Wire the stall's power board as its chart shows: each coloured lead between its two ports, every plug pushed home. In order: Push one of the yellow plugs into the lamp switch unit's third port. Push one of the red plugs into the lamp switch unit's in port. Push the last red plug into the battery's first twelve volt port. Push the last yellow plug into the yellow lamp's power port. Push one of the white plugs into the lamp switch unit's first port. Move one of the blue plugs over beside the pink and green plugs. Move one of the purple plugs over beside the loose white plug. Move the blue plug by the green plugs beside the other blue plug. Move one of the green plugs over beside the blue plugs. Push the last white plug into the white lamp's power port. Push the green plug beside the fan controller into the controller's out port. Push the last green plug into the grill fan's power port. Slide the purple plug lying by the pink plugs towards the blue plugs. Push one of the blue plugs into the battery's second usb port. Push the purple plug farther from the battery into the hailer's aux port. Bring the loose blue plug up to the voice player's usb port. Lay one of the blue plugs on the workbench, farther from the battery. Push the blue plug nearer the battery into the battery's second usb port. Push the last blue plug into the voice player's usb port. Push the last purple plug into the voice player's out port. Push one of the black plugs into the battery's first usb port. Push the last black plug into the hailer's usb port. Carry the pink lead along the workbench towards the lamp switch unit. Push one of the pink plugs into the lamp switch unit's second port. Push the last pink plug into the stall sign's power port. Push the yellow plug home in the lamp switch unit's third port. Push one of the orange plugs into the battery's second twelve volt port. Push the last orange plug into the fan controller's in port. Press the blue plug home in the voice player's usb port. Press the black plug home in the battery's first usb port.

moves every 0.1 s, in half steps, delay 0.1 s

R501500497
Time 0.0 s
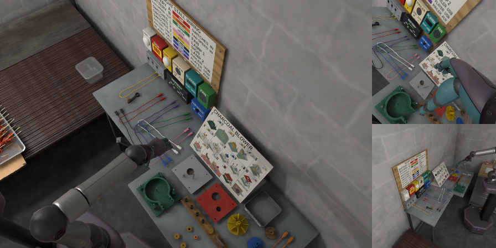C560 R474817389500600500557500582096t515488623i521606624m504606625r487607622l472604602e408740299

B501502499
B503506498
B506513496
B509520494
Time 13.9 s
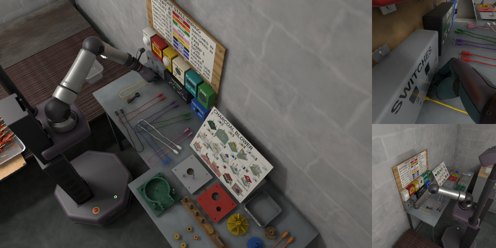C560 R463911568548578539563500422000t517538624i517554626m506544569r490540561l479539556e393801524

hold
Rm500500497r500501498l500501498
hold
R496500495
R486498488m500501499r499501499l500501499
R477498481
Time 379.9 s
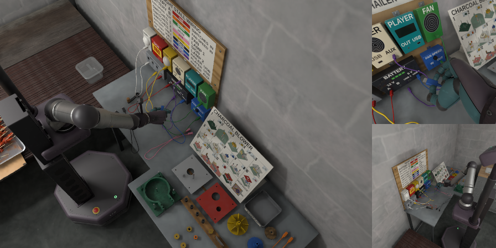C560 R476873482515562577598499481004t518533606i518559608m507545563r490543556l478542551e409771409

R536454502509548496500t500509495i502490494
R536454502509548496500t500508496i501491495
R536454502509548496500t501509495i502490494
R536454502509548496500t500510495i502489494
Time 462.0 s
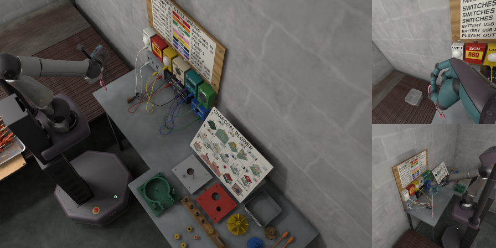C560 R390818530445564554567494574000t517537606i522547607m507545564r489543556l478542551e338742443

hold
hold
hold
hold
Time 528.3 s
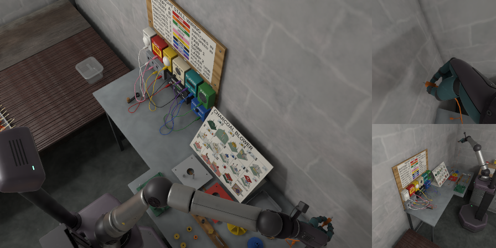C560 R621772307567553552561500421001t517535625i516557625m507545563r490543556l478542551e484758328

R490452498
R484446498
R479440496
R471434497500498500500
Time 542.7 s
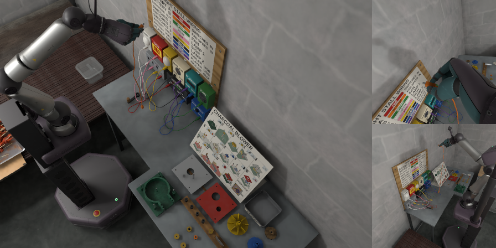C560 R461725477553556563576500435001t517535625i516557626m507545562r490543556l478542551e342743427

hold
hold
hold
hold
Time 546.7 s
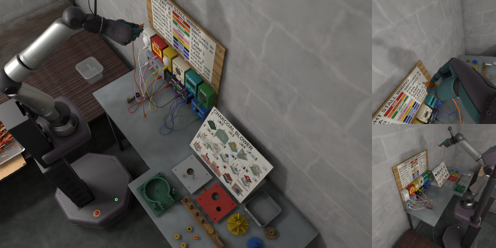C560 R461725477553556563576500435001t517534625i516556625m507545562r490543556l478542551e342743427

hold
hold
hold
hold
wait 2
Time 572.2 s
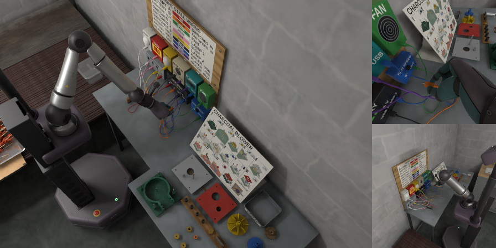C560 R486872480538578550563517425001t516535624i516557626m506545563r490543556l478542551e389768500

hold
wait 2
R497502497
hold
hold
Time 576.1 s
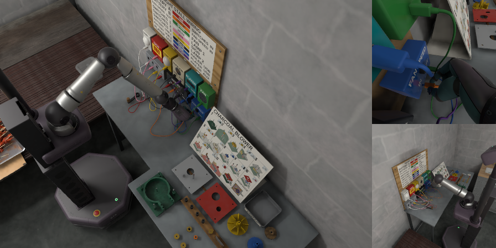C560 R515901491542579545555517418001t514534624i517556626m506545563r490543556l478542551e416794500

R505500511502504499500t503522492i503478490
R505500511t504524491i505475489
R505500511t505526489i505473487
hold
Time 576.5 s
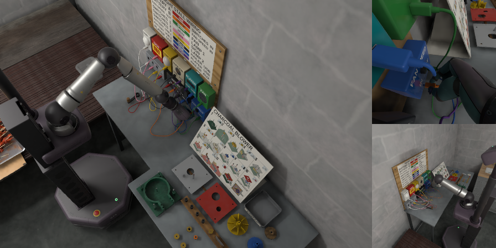C560 R515901492544579544553517417000t513536624i517556626m506545563r490543556l478542551e415794501

hold
hold
hold
R500500511t506531486i506467482
R499498513t507532485i507465481
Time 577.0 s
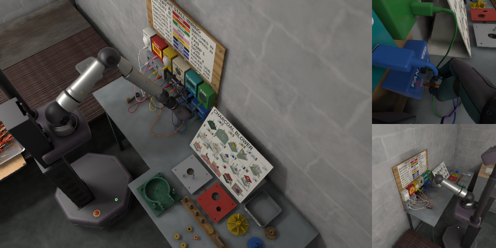C560 R515901492544579544552517417000t512537624i516557626m507545563r490543556l478542551e416794501

R500498515
R502498514500500500500
R504498516
R505500517503502501500
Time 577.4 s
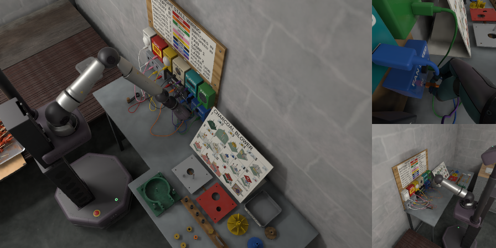C560 R515901492544579543552517416000t512537624i516557626m507545563r490543556l478542551e415794501

R506500519
R507500521502502499500
R507498521
R509498522502500499500
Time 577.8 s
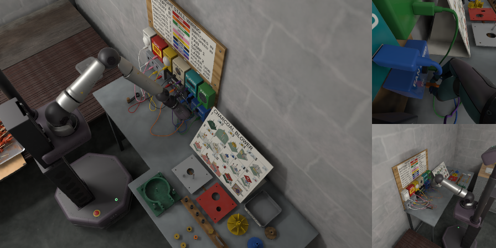C560 R516901493544579542550517415000t511537623i516557626m507545563r490543556l478542551e416794500

hold
hold
R506500519
hold
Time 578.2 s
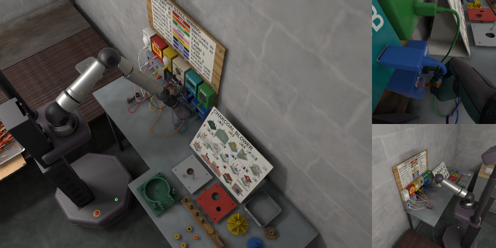C560 R516901493545579541549517414000t509538623i516557626m507545563r490543556l478542551e416794500

hold
R502500516
R500500515
R498500512
R498500510
hold
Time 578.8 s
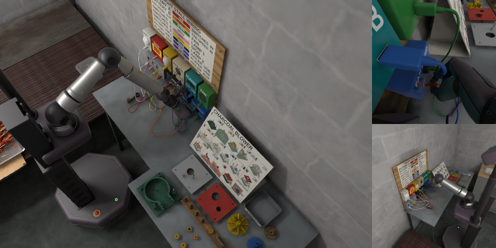C560 R516901493545579542549517415000t509538623i516557626m507545563r490543556l478542551e416794500

hold
R499500513
R502500514
R503500518
R504500520
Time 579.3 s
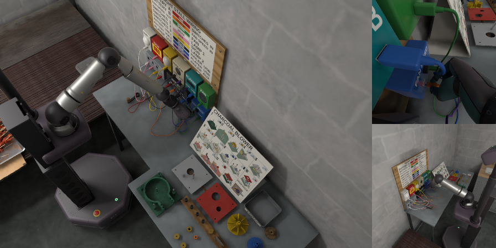C560 R516901493545579542549517415000t510538623i516557626m507545563r490543556l478542551e416794500

R505500522
R507500521
R507500521
hold
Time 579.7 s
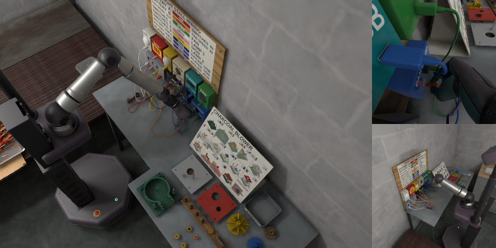C560 R516901493545579541549517414000t509539623i516558627m507545563r490543556l478542551e416794500

hold
R503500518t510530486
R504500514t509522491i505472487m500500502r500499502l500499501
R502500510t508505498i502490495m500499504r500499504l501498505
R501500508t507493501i500504498m500498509r500497507l500499506
R502500504t507491502i499505499m500499505r500498507l501498507
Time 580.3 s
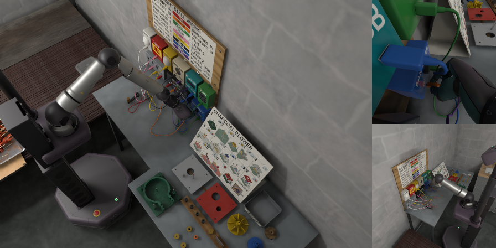C560 R516901493545579541549517415000t509539623i516559627m507545565r490542558l478541552e416794500

R498502494t504493502i499505500
R490502487502496499500t501496501i499504500m500500502
R484504483501492497500t499500500r500500502l500500501
R482506482501490497500r500500501
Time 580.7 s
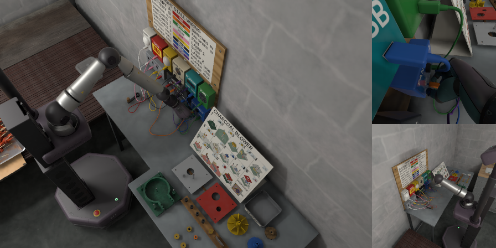C560 R516901494545579543550517415009t516530625i515563625m507544570r490540565l479539559e416794500

R480508482501490497500m500500502
R482506482502490499500
R482506484502490499500i499500501
R488504486
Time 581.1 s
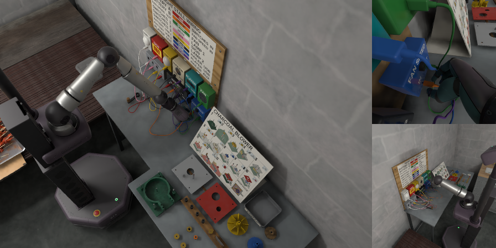C560 R513902492543578545555517418008t515530625i515565625m507543573r490540566l479539560e414796503

Ri500499500
hold
Ri500499500
hold
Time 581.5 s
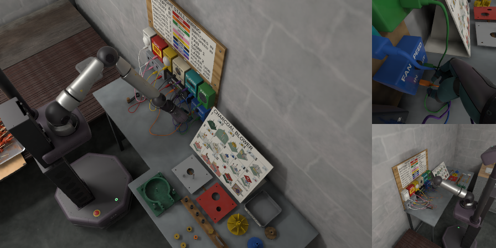C560 R512903490542578547558518420008t515530625i515564626m507543574r490540566l479539560e413796504

hold
Rt500505500i501494500
Ri501494500
Rt500505500i501493500
Rt500505500i501494500
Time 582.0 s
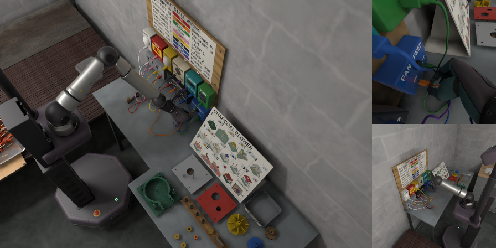C560 R512903490542578547557518420001t515535625i516558626m507543574r490540566l479539560e413797504

Rt500505500i501493500
R497498499t500503499
R498498501t501509497i501489496m500500499r500501499l500500499
R500496504t501512497i502488496m500500497r500500497l501500497
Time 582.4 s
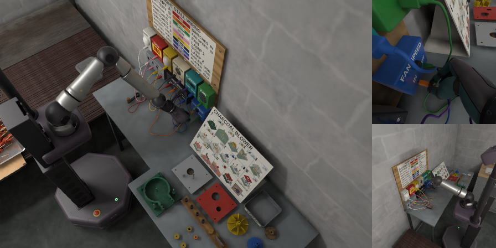C560 R512903490542578547557518420000t515536625i516554626m507543574r490540566l479539560e413796504

R502496506t501511497i502491497r500500497
R503496507501502497500t501512497i502491497m500500497r500500497l501501497
R505496511501506497500t501514496i501489496m500500497r500500497l501500497
R505496513t502515495i502487495m500500497r500500497l500500498
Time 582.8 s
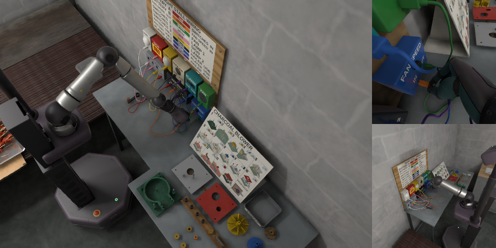C560 R512903490542578547557517419000t515536625i517552626m507543570r490540562l479539556e413796504

R508496514502508499500t502517495i503486495m500500497r500500497l500500498
R509496516502506499500t502519494i503484494m500500497r500501497l500501498
R511494517502506499500t502521493i502483493m500500497l500501498
R511494521502506499500m500500497r500501498l500501498
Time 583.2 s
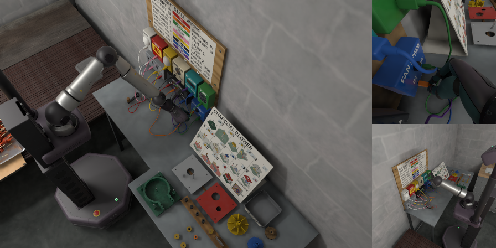C560 R512903490545578544553517417000t515537625i520552626m507544566r490541558l479540553e413797505

R509496522m500501498
R509496522i499482492r499501499l500501499
hold
hold
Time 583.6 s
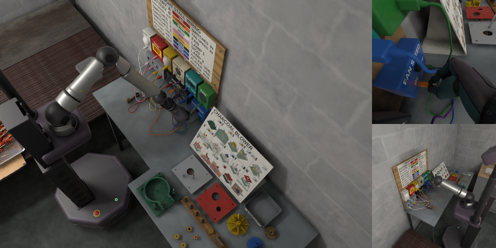C560 R513903490546578542549517415000t514537625i520552626m507544563r490542557l478541551e413796504

Ri499481492m500501499r500501499
hold
hold
hold
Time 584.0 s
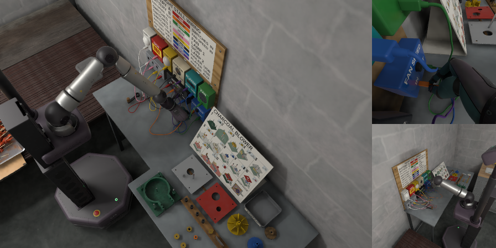C560 R513902491546578542549517415000t513538625i518553626m507545562r490542556l478541551e413796504

R505498513t504518494r500501500
R503498507t503512496i500487495m500499503r500500502l500500501
R501500502502498499500t503500498i499500498m500499506r500499504l501498505
R499500498500498500500t502492499i498509499m500498508r500499506
R498500494500490500500t503491500i499510499m500500506r500499504l501499506
R496496491502480499500t502491500i498510499m500500502
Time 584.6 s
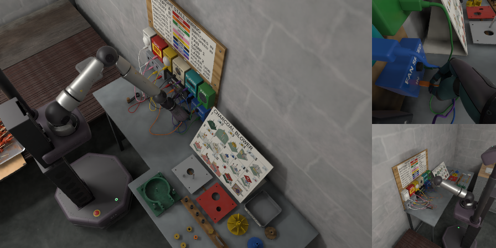C560 R513902491546578543550517415000t514536624i516557625m507544569r490542560l479540555e413796504

R489484485502480499500t501496500i499507499m499500502r500500502l500500502
R481468486t500499500i499505500m499500502r500500502l500500501
R469452489r500500502
R460442493i500499501m500500502
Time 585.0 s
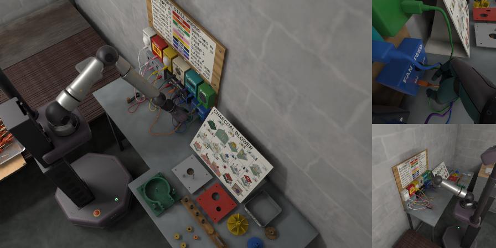C560 R512901490542577547558518420012t515528624i515567624m506544572r490541564l479539559e413794504

R450438495i500497500r500499501
R445436497t500501500r500499501
R439432495500498500500i500497500r500499501
R437426489500496500500
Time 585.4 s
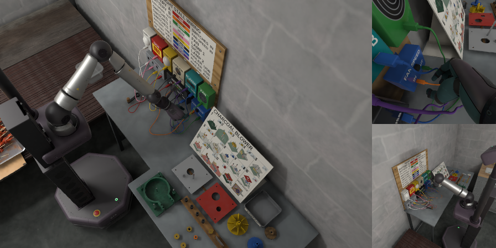C560 R505891489542577548558518421011t515529624i515566625m506544574r490540565l479539559e406785503

R434422477500494500500
R429420469
R426422457500496500500
R424426453
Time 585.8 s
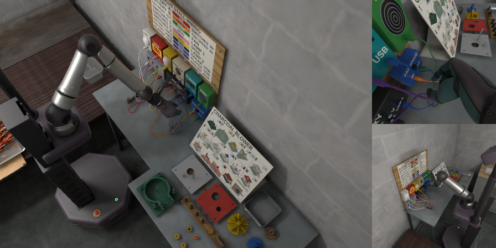C560 R495880487541577548560517422009t515529624i515564625m506544574r490540566l479539559e397773500

R434438456
R446454464
R467472477
hold
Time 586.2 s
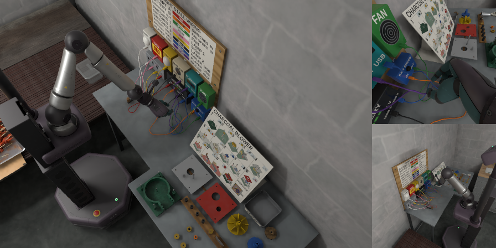C560 R484869480541577549561517423009t515529624i515564625m506544574r490540566l479539559e387762494

R493494494
hold
hold
hold
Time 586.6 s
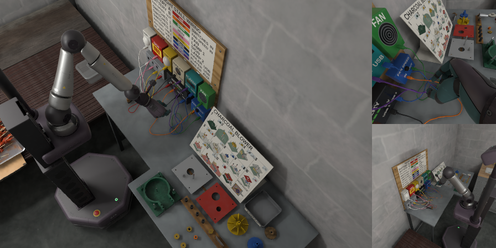C560 R482868479540577549561517423009t515529624i515564625m506544574r490540566l479539559e386760492

hold
hold
R499498498
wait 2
R484482498499496498500t500487500i500513500
R465464499498490494500t500479500i500521500
R438440502496480491500e418470495
R418428506496472486500e396462489
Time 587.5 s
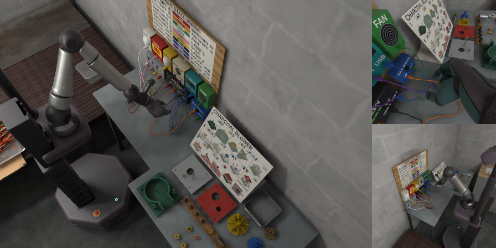C560 R480865479540577549562516424027t515518624i515576626m506544574r490540566l479539559e383758492

R410434518498464486500i500503500e394464484
R408448529500460485500
R415464540501456487500
R418474547502456488500
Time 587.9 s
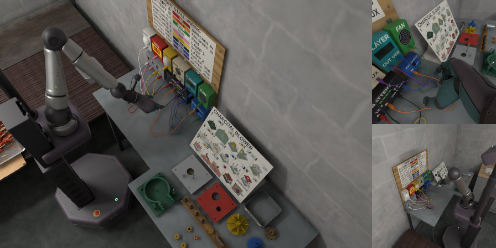C560 R467855482537575555575510435041t515509624i515585625m506544574r490540566l479539559e367753490

R421480550502454488500
R422482552504454488500e454484472
R424482551504454488500e460484471
R427484548504456490500e465484469
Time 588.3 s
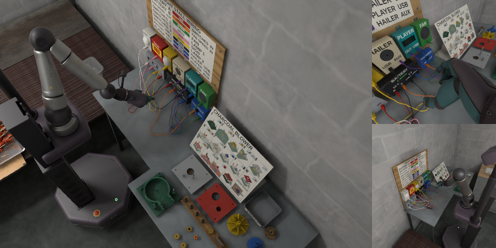C560 R454851490527573563589505455041t515508624i515586625m506544574r490540566l479539559e357750485

R439486541503462492500e474486470
R454490530502472495500e482488473
R473492518501482497500
R486496508501490497500
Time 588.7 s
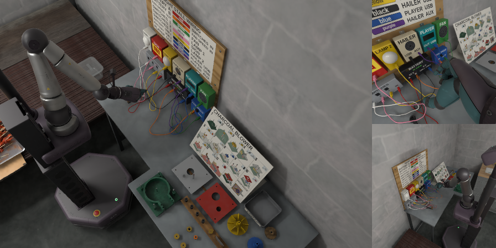C560 R444849497517571568597501475041t515508624i515586625m506544574r490540566l479539559e352748481

hold
hold
hold
hold
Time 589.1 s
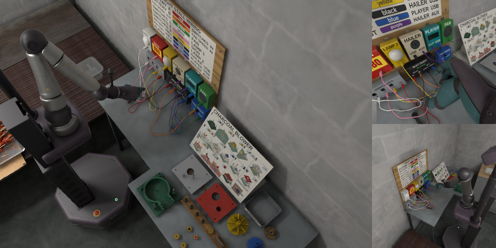C560 R442849498515571569598500479041t515508624i515586625m506544574r490540566l479539559e352747480

R522498491500508500500t500513500i500488500
R546498485498518501500
R581496477497530503500t500512500i500489500e527518539
R605496471495538504500t500509500i500488500
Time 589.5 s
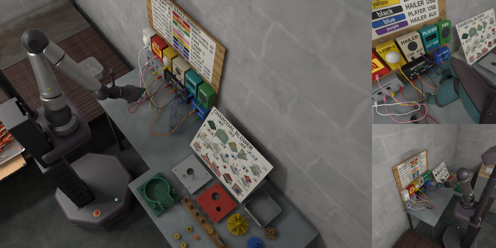C560 R446849497518571568597500475025t515519624i515575626m506544574r490540566l479539559e353748481

R622496466493544505500t500508500i500494500
R629496466493546503500t500502500i500494500
R631498465493546503500t500503500i500497500
R631498467493546503500t500501500i500496499
